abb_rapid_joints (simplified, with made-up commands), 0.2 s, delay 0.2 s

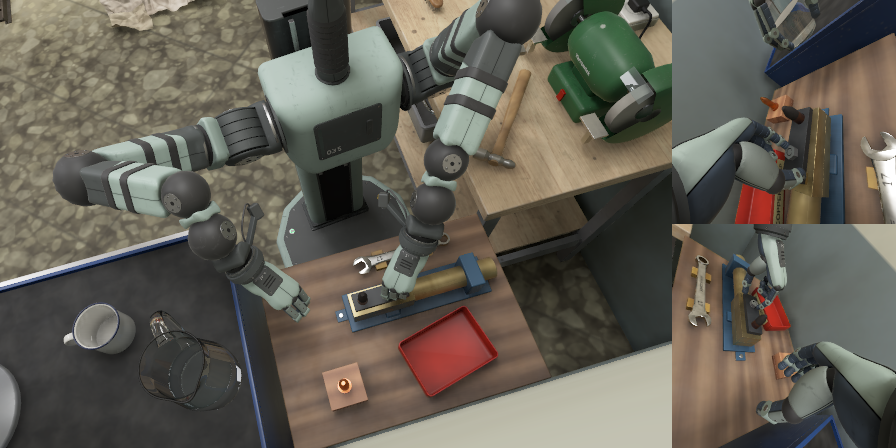R joints 155 65 60 125 65 -22 -58, 410 -232 139, 1 -1 -100, 81 59 0, 47, tips 13 9 105, 18 69 106, 3 69 105, -10 69 102. L joints 154 6 40 113 9 -13 -25, 446 -41 91, 0 0 -100, -67 74 0, 17, tips 13 -21 105, 14 -65 107, 5 -37 63, -8 -34 56. Torso joints 639. Base. Camera 664 -184 937, -40 9 -91, 35 93 -6
T_ROB_R: MoveAbsJ [155.2,64.8,60.2,124.6,64.9,-22.1,-58.2], v10, fine, tool0;
T_ROB_R: g_MoveTo 47.4;
T_ROB_R: Set_thumb [12.7,9.3,104.7];
T_ROB_R: Set_index [17.6,69.4,105.5];
T_ROB_R: Set_middle [3.5,69.4,105.4];
T_ROB_R: Set_ring [-10.4,69.5,102.2];
T_ROB_L: MoveAbsJ [153.6,6.3,40.1,112.6,9.4,-13.4,-24.7], v10, fine, tool0;
T_ROB_L: g_MoveTo 17.4;
T_ROB_L: Set_thumb [12.9,-20.8,104.6];
T_ROB_L: Set_index [14.3,-64.8,106.5];
T_ROB_L: Set_middle [5.4,-36.8,62.6];
T_ROB_L: Set_ring [-8.4,-33.5,55.6];
Set_torso [639.0];
Set_base [0.0,0.0,0.0];

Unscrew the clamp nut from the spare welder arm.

T_ROB_R: MoveAbsJ [155.6,65.2,60.3,125.0,65.2,-22.2,-58.2], v20, fine, tool0;
T_ROB_R: g_MoveTo 47.6;
T_ROB_R: Set_thumb [12.8,9.2,104.6];
T_ROB_R: Set_index [17.6,69.6,105.5];
T_ROB_R: Set_middle [3.4,69.4,105.3];
T_ROB_R: Set_ring [-10.4,69.3,102.2];
T_ROB_L: MoveAbsJ [150.7,1.9,41.2,106.0,10.2,-15.3,-23.2], v150, fine, tool0;
T_ROB_L: g_MoveTo 13.6;
T_ROB_L: Set_thumb [13.6,-20.7,104.5];
T_ROB_L: Set_index [12.6,-57.5,105.5];
T_ROB_L: Set_middle [5.4,-36.8,61.8];
T_ROB_L: Set_ring [-8.4,-33.5,54.8];
Set_base [0.5,0.6,0.1];
